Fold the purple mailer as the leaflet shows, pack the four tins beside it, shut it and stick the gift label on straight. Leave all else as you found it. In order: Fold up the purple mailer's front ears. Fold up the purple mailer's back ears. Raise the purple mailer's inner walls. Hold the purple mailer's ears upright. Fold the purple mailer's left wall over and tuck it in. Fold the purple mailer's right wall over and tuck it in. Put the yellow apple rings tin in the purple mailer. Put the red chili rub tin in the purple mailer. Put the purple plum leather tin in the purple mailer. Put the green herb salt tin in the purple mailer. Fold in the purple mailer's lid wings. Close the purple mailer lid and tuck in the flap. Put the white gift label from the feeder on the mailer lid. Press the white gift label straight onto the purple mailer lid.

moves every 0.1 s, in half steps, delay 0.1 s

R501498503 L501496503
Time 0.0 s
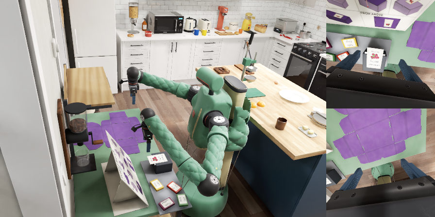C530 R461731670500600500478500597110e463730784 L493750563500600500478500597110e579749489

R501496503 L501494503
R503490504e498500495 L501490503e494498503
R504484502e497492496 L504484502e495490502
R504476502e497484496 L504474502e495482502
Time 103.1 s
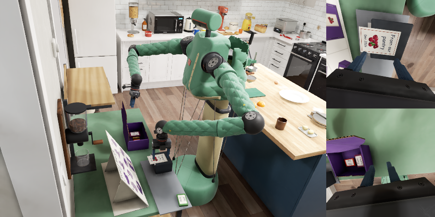C530 R457754686486595474469521593035e451687825 L517768553501600492598501520078e627669520

L559498398494502494500
L559498398496502495500
L559498402
L558500404501502498500
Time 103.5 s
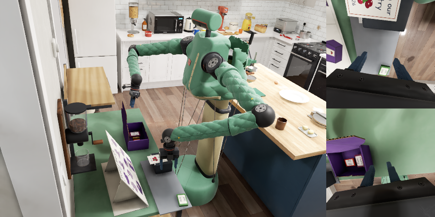C530 R457754686486595474469521593035e451687825 L529768532504599488598498518075e638658520

L558498404504502500500
L556498403510502503496
L556498403512500507500
L554500411512500507495
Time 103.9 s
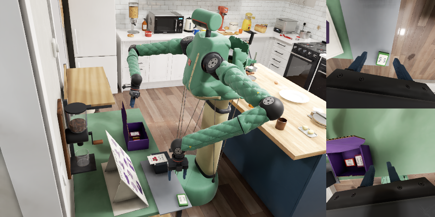C530 R457754686486595474469521593035e451687825 L541769512504600493599498517073e646648522

L543498432511502506500
L530498452509502505500
L514496478
L506496494
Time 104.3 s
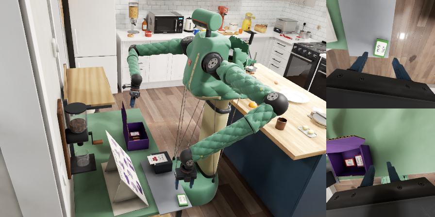C530 R457754686486595474469521593035e451687825 L548769499500600500599500516070e650642524

hold
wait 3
L503496504
L502496505
hold
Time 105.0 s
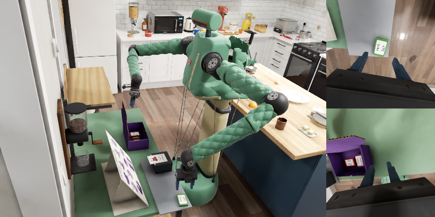C530 R457754686486595474469521593035e451687825 L549769498500600500599500516070e650642524

hold
hold
L503510504
L503528504
L500556504
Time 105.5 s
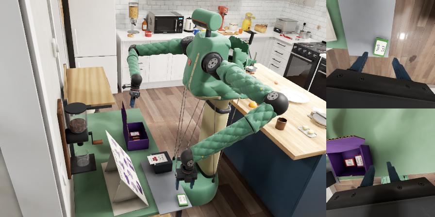C530 R457754686486595474469521593035e451687825 L548770499500600500599500516070e650642524

L498576504
L498580504498500499500
L502570501
L503552504
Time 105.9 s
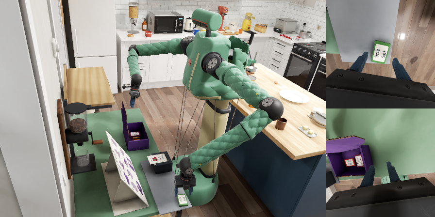C530 R457754686486595474469521593035e451687825 L548785499500600500599500516070e645650522

L503536504
L501516503
L501504503
hold
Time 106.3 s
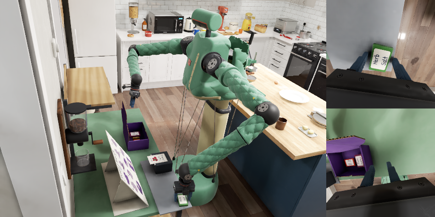C530 R457754686486595474469521593035e451687825 L548794499500600500599500516070e642655522

L501496503500500500470
hold
hold
L502496501
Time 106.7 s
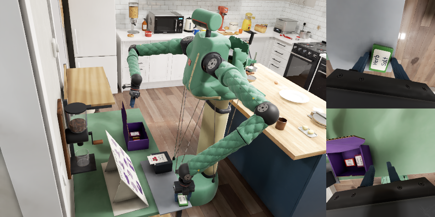C530 R457754686486595474469521593035e451687825 L548794499500600500599500516053e642656521

hold
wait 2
L501480503
L501458503
L502426501
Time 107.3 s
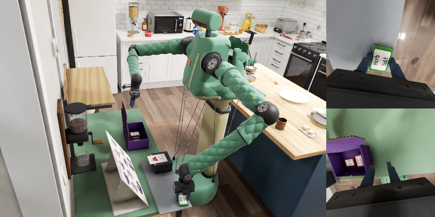C530 R457754686486595474469521593035e451687825 L548793499500600500599500516051e642655522

L499408506
L488410527502500501500
L472430553504500502500
L459456578505498503500
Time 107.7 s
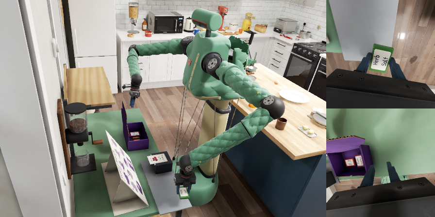C530 R457754686486595474469521593035e451687825 L547777500500600500599500516051e647646523

L449472591506498501500
L445482600508498502500
L446484598508498502500
L447484599505498503500
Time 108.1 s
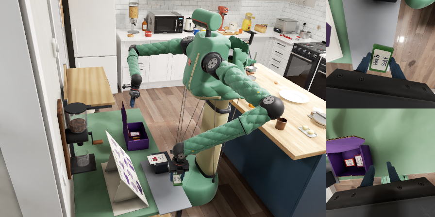C530 R457754686486595474469521593035e451687825 L537771517499600504599501517051e646648522

L450484598504498502500
L447484599
L446484598499498502500e454550489
L447488596497498501500e444552491
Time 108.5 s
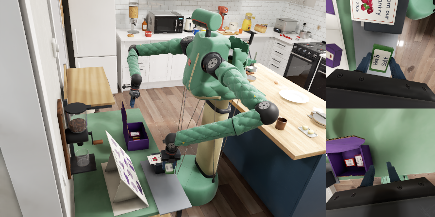C530 R457754686486595474469521593035e451687825 L526768537497600507598501519051e640655521

L446490598493498501500
L447494599489498499500
L453494593489498499500
L450494594489498499500
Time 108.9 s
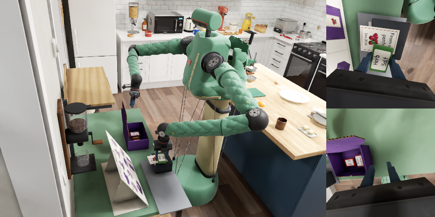C530 R457754686486595474469521593035e451687825 L515767557497600502598502520051e629666519

L448496597489500499500
L448496597491500500500
L448496597494498499500e400570513
L448498597e398566518
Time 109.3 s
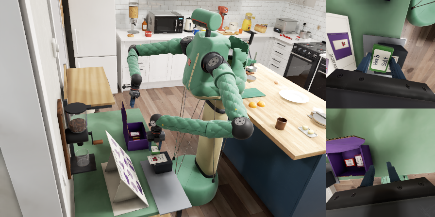C530 R457754686486595474469521593035e451687825 L504767576498600495598503521051e613680520

L447498596498498499500
L447498599
L446496598500498500500
L446496598
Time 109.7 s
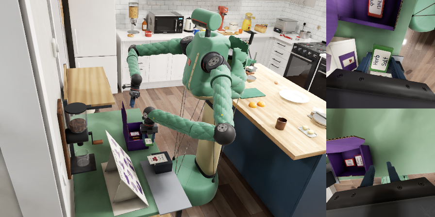C530 R457754686486595474469521593035e451687825 L493767595499600494598502522051e594692524

L447498596503498499500
L446502594504496500500
L447504587504496500500e408544546
L456510565507496499500
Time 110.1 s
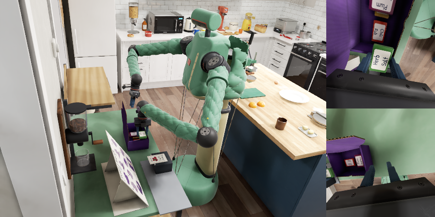C530 R457754686486595474469521593035e451687825 L481767614499600495597502524051e575704532

L468512539509496500500
L485508515506496501500
hold
hold
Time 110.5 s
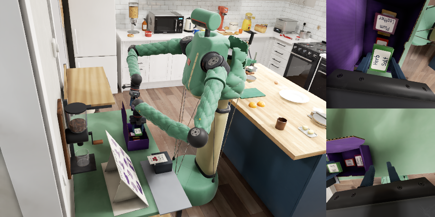C530 R457754686486595474469521593035e451687825 L474770624500600500596500527051e566709537

hold
hold
hold
L500498500
hold
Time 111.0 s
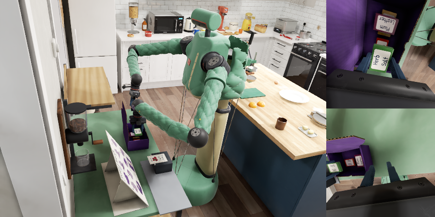C530 R457754686486595474469521593035e451687825 L474770624500600500596500527051e566709537

hold
hold
L502510501
L502528501
L504552502
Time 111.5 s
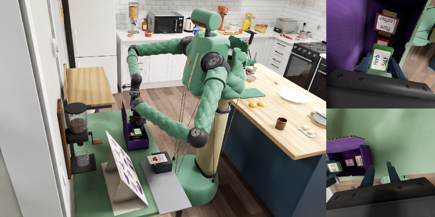C530 R457754686486595474469521593035e451687825 L474770623500600500596500527051e566709537

L506568501
L504574500500500500500
L504562502
L504546502
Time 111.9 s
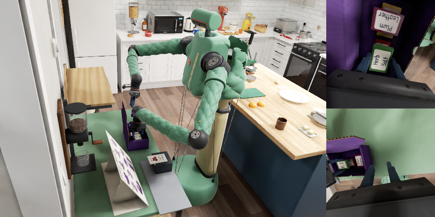C530 R457754686486595474469521593035e451687825 L474784623500600500596500527051e568714539

L504532502500500500511
L502516501
hold
hold
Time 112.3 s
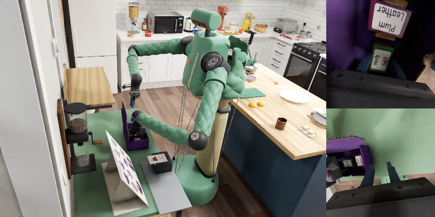C530 R457754686486595474469521593035e451687825 L475792624500600500596500527059e568717541

hold
hold
R503496499502494501500 L502480501
R501492498502486501500 L502460501
R498488495501476503500 L500430500
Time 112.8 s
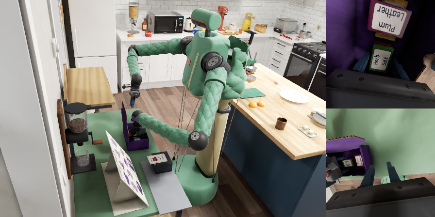C530 R457754686486596474468520592035e451687824 L475791624500600500596500527062e568717541

R498486492500468504500 L500406500
R498484490502462505500 L501392498e484460483
R497482489502460505500 L500390491502500501492e489454478
R496482491502462505500 L501398469510500503500
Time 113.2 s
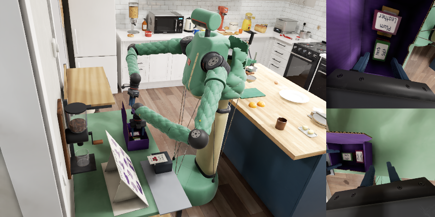C530 R456752684489595472449518584035e450684824 L475774623500600500596500527062e567710537

R498484492502462505500 L503408447516500504484
R498484490502462505500 L505416435519500503500
R498484490502462505500e488478484 L504420428520500504493
R498484490502462505500e487476486 L499422425522500505500
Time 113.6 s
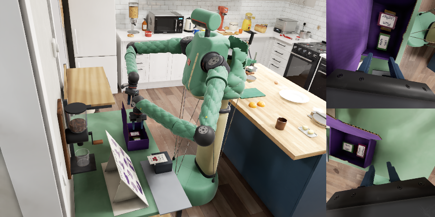C530 R455749682493595471427515567035e448680822 L475754614497600509596500527046e575699530

R496482491502460505500e488478484 L489426426522500505497
R496484491502462505500e489482487 L459446440516500504500
R497484494500462504500e491484484 L434470454508500502500
R497486494500462504500 L433488473504500500500
